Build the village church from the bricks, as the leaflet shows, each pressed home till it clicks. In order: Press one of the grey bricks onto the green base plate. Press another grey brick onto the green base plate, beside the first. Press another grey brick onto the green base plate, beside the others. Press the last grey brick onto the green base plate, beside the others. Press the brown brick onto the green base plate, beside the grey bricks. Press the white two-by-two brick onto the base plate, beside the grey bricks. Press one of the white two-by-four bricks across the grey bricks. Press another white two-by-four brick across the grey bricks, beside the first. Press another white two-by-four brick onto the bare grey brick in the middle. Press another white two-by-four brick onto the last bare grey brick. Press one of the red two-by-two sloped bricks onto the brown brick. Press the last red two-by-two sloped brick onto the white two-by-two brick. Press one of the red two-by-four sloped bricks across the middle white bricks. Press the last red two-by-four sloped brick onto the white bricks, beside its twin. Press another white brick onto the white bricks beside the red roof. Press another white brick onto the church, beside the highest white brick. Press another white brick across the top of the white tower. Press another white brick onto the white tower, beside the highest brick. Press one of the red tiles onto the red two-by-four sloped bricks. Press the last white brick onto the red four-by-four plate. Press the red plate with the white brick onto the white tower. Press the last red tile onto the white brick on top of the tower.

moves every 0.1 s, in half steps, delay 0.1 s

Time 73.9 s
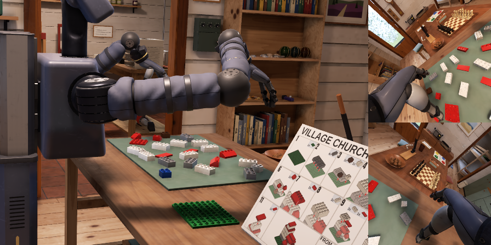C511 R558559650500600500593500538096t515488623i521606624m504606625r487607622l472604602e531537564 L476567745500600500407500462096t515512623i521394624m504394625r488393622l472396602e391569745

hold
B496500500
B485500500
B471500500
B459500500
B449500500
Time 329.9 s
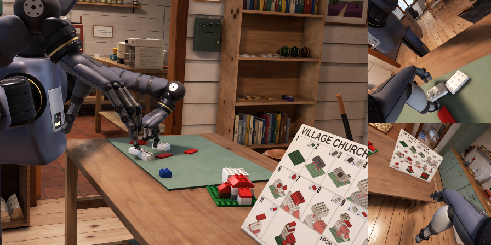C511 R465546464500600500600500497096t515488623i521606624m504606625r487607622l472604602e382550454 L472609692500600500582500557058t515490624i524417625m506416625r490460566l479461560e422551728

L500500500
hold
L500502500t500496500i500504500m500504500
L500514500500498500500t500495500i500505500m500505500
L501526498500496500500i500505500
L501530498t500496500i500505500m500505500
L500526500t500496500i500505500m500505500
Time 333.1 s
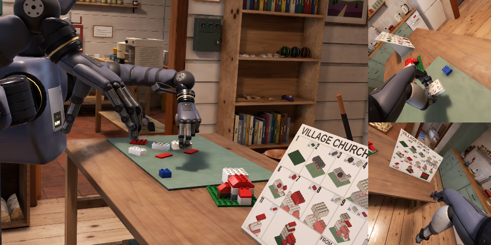C511 R465546464500600500600500497096t515488623i521606624m504606625r487607622l472604602e382550454 L505597660499600501477499597025t515474624i522434625m504434625r490458557l478459551e436549724

L558476444500438497500
L556478442498438499500
L558480441500440497500
L558486441501440498500
L559490442501438498500e566472452
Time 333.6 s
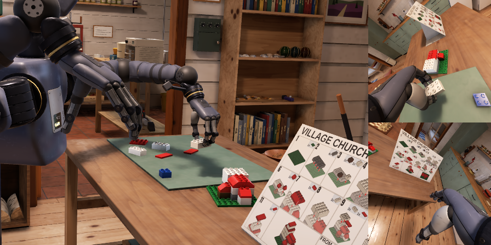C511 R465546464500600500600500497096t515488623i521606624m504606625r487607622l472604602e383551454 L521591645499600500429500570025t515474624i522434625m504434625r490458556l478459551e448545718

L559496442501438498500t503458480r500499500
L559498442501440498500
L559502442501440498500
L558502444501440498500
L553504447501442498500
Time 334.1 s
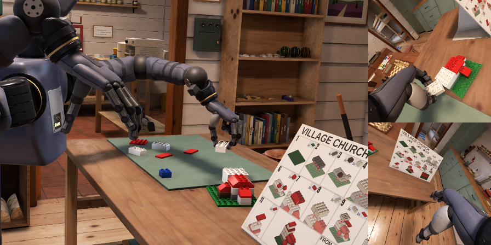C511 R465546464500600500600500497096t515488623i521606624m504606625r487607622l472604602e383551454 L538589627499600499401499516025t514474624i522434625m504434625r490457556l478459551e471539697

L546508452501450498500
L537518465501462498500e539498432
L524526478501474498500e525504454
L510524490e513508477
L502518497e506504489
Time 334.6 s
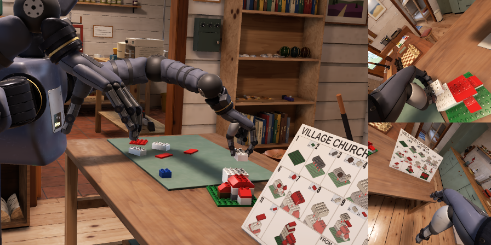C511 R465546463500600500600500497096t515488623i521606624m504606625r487607622l472604602e382551454 L547593618500600499402499481025t514474624i522434625m504434625r490457556l478459551e480539682

Le501504498
hold
L499500502
hold
hold
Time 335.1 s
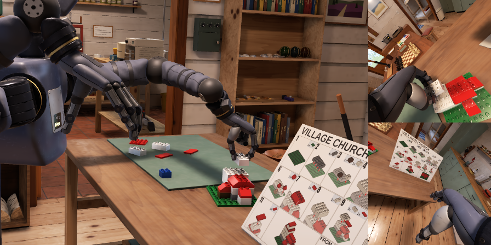C511 R465546464500600500600500497096t515488623i521606624m504606625r487607622l472604602e383551454 L548595617500600500402500480025t514474624i522434625m504434625r490457556l478459551e480540681

hold
hold
L502510501498506499500
L504520501497510500500
L503524502497508500500
L500520500
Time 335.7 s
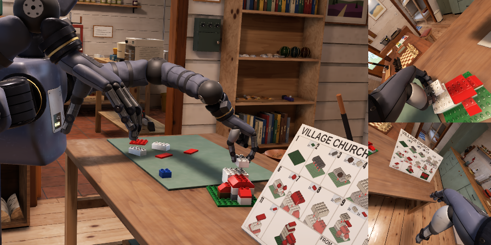C511 R465546464500600500600500497096t515488623i521606624m504606625r487607622l472604602e383551454 L548597618500600499401500483025t514474624i522434625m504434625r490457556l478459551e480541683

L498514499
L500510500
L500508500
L500506500
L500504500
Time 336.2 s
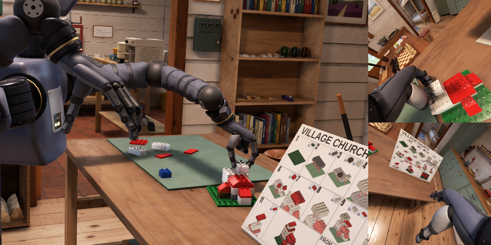C511 R465546464500600500600500497096t515488623i521606624m504606625r487607622l472604602e383551454 L548601618500600498401500485025t514474624i522434625m504434625r490457556l478459551e480543683

hold
hold
Lt503459481
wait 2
L500512500
L500522500
L500532500
L500540500
